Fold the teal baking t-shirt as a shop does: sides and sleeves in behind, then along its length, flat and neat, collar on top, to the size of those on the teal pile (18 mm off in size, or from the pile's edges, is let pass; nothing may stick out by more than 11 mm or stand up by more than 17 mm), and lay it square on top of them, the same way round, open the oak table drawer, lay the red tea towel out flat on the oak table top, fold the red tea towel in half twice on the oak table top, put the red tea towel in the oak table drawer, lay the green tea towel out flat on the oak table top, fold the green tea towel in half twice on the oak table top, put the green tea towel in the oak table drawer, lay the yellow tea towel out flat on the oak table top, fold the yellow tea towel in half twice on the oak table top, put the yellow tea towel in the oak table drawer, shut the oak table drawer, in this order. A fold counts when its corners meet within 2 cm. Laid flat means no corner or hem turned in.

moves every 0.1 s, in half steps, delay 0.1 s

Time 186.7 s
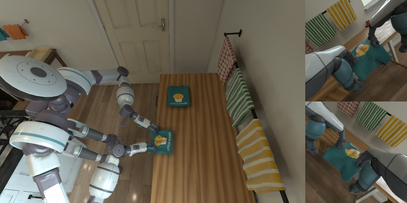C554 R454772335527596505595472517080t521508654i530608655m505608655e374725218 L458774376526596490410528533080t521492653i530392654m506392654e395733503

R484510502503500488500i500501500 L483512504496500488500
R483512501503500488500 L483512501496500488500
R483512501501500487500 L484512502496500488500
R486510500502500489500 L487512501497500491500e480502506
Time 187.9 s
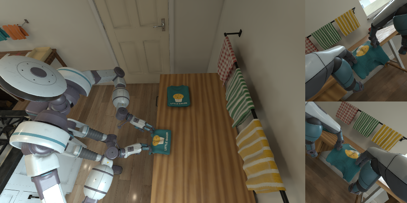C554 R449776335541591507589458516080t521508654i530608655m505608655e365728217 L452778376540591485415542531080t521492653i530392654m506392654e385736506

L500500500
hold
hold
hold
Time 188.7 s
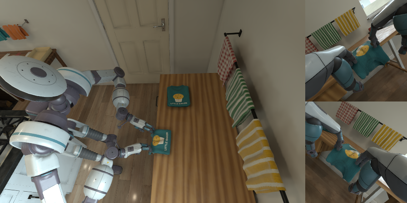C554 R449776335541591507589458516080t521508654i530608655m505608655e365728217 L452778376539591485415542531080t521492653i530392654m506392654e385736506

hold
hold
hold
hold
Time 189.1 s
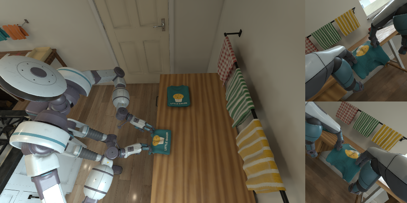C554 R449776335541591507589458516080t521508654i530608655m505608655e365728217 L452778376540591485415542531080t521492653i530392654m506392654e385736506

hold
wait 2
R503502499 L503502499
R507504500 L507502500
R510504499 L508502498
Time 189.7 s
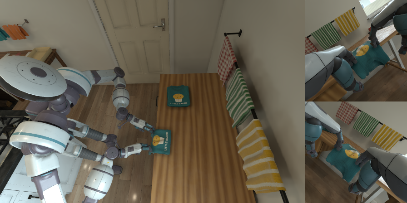C554 R450776335541591507589458516080t521508654i530608655m505608655e365728217 L453778376539591485415542531080t521492653i530392654m506392654e385736506

R510504499 L508504498
R508504498 L507504500
R508504498 L507502500
Lm500499500
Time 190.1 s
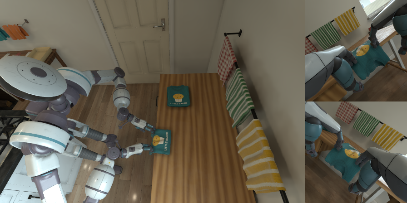C554 R452777335541591507590458516080t521508654i530608655m505608655e366729218 L454779376540591485415542531080t521492653i530392654m506393654e386736506

L503502499
hold
Ri499500500 Lm500498500
Li500499500
R502502501 Lm500497501
Rm501500499
R503502499 L503502499
R503502499 Lm499497500
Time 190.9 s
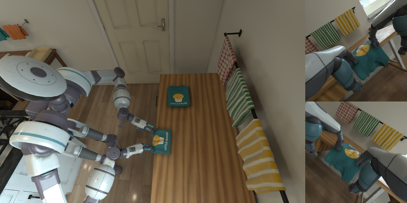C554 R452777335541591507589458516080t521508654i529608655m506608654e366729218 L455779376540591485415542531080t521492653i530392654m506393655e386736506

Rm500501500 Li500499501
R502502501 Lm499496500
R503502499i501500500
R503502499
Rm499501501
Ri500501500 Li500499499
R502502501
Lm500496501
R503502499
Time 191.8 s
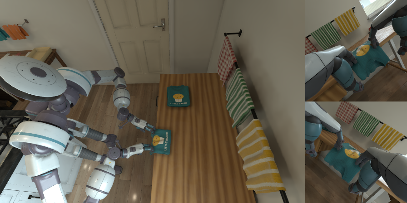C554 R453777335541591507589458516079t521508654i530608655m506608655e366729218 L455779376540591485415542531080t521492653i530392654m506392655e386736506

R503502499m500502500
Lm500495500
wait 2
Ri500502500
R504500500 L504500500
R507500500500500500500i499502500 L507498500
R510498499 L510498499
R510498499 L510498499
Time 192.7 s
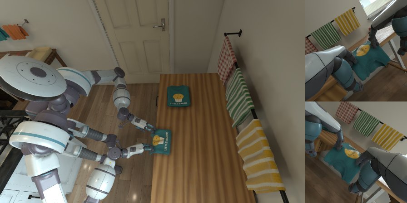C554 R453777335541591507589458516079t521508654i530608655m506608654e366729218 L455778376540591485415542531080t521492653i530392654m506392654e386736506

R510500499 L512498500i499500500
R513500499i500503500m500503501 L513500499m499494501
R513500499m500504501 L513502499
R514500497i500505500 L512502500i500499500
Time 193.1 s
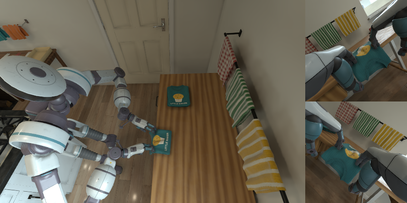C554 R454777335542591508589458516077t521508654i530605655m506605654e367729218 L457778376540590485415543531082t521492653i529392654m505389655e387736505

R514500497m500506501 L510502499m500498501
R516500498i500507500m500507501 L510502499m500499501
R517500496m500508501 L510502499m500501501
R517502496i500508499m500509501 L510502499m500502500
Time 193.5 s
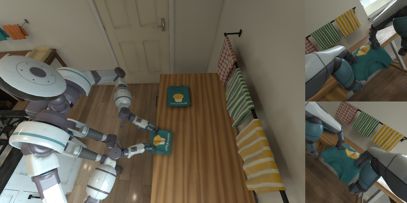C554 R456775335542590508589457516080t521508654i530609655m506609655e368729218 L458777376540590485415543531083t521492653i529391654m505388655e388736505

R514506497i500505499 L510502499i501501501
R508502498i500502499 L509502501m500502500
Rm499500499 Lm501502500
Ri500498500m499498499 Li500501500m501502499
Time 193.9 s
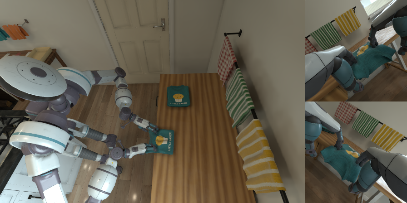C554 R458775335542590508589457516085t521508654i530613654m506614655e368728218 L460777376540590485415543531081t521493653i530392655m505390655e389736505

Ri500497501m499497499 L503504499
Ri500496501m500497500
Ri500496501m500497500 Lm500501500
R504504500i500495501m500497500 Li499500499m500501500
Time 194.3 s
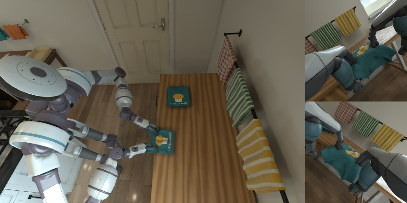C554 R458775335542590507589457516083t521508653i530612654m505611654e368728218 L460777376540590485415543531080t521493653i530392655m506391654e389736505

R507504500m500497500 L504504500
R508504498i499495500 L509504501m500502500
R511504498m501498500 L513504499
R514504500 L514504497i500499500
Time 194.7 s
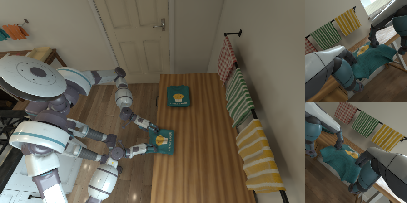C554 R459775334542590508589457516080t521508654i530608655m505608654e369728218 L461777376540590485415543531080t521493653i530392654m506392654e389736505

R514506500i500497500 L516504498
R516506498i500498500 L514504500m499500501
R516504498 L514504500i500500501
R517504499 L516504498
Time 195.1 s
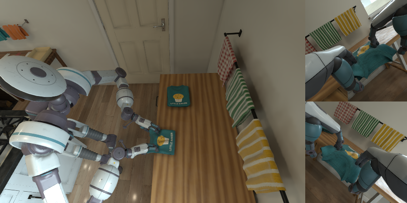C554 R462775334542590508589457516079t521508654i530606654m506607654e370728219 L464777375540590485415543531080t521493653i530392654m506392654e390736504

R517506499 L517504499
R516504498i500500501 L517504499
R516504498 L514504500
R516506498m499501501 L514504500
